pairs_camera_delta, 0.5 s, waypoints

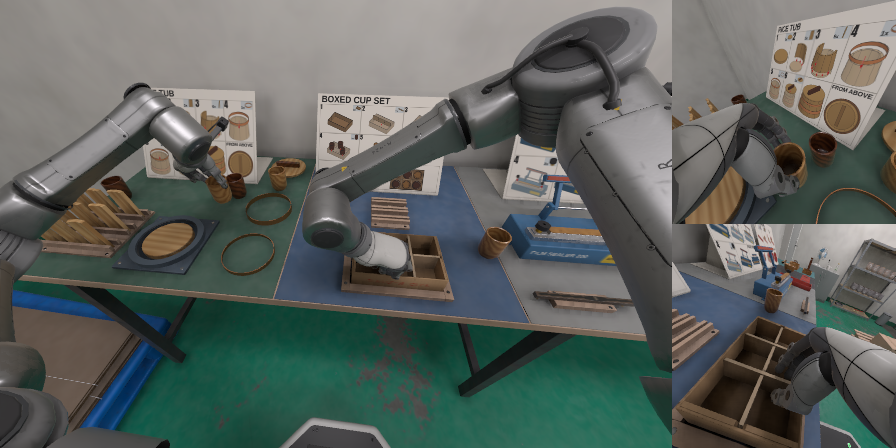R 111 94 553, 8 51 86, 99 9 -14, 24, tips 15 30 134, 26 70 136, 7 70 135, -11 45 66. L -341 -124 675, 16 44 88, 88 33 -33, 48, tips 13 -16 134, 26 -80 136, 7 -80 135, -11 -47 60. Base. Head 6 43. Camera 495, 0 -72 -69

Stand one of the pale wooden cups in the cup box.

R: position x=+32 y=-54 z=-31 rotation rx=+0.0 ry=+1.7 rz=+1.6 grip=+6 thumb thumb_x=+0 thumb_y=-2 thumb_z=+0 index index_x=-1 index_y=+3 index_z=+0 middle middle_x=+0 middle_y=+3 middle_z=+0 ring ring_x=+0 ring_y=-1 ring_z=+5 | L: position x=+97 y=+43 z=-65 rotation rx=-0.8 ry=+0.3 rz=-0.1 grip=-14 thumb thumb_x=+0 thumb_y=-14 thumb_z=-2 index index_x=-1 index_y=+8 index_z=-1 middle middle_x=+0 middle_y=+6 middle_z=-1 ring ring_x=+0 ring_y=+0 ring_z=+0 | base forward=+0 left=+0 turn_left=+0.0
